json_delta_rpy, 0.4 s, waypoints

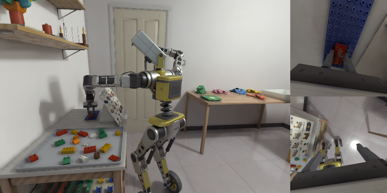R 345 -205 429, 0 0 -100, 0 -100 0, 110. L 504 360 29, -1 0 -100, -53 -85 0, 30. Base. Camera -688 776 503, 72 -64 -25, -66 -75 1

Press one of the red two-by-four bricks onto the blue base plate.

{"right": {"position": {"x": 0.2, "y": 0.2, "z": -0.2}}, "left": {"position": {"x": -75.2, "y": 71.2, "z": 0.6}, "rotation": {"roll": 0.1, "pitch": 0.1, "yaw": -0.5}, "grip": 0.00}, "base": {"forward": -0.1, "left": 0.1, "turn_left": 0.0}}
